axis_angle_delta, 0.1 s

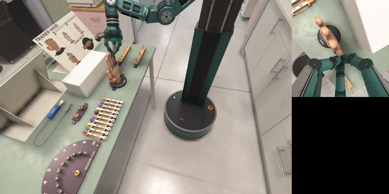R 360 -483 1073, 4 -25 -97, -79 -60 12, 0, tips 0 -6 151, 8 4 152, -5 3 151. Base. Camera 922 9 1556, -54 -30 -79, -41 91 -7

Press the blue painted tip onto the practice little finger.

position: 0.0 -0.1 -0.5; rotation: 0.71 0.69 -0.14 0.3; gripper: 0.7; thumb: 0.1 1.3 -0.8; index: -2.0 -1.2 -1.5; middle: 1.8 -0.6 -1.1
base: 0.0 0.0 0.0
